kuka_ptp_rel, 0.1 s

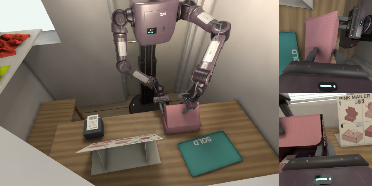R joints 24 9 -97 62 79 -32 42, 515 -39 105, 98 -9 -15, -9 -100 1, 14. L joints 88 16 -114 64 -61 21 48, 548 69 169, -12 -20 -97, -99 9 10, 58. Torso joints 877. Base. Camera 1022 -293 946, -65 11 -75, 22 98 -4

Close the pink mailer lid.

R: PTP_REL {A1 -2.40, A2 -0.17, A3 1.87, A4 1.43, A5 1.68, A6 2.27, A7 -2.47}
L: PTP_REL {A1 -0.03, A2 0.08, A3 0.02, A4 0.15, A5 0.06, A6 -0.11, A7 0.05}
L: GRIP(56.2)
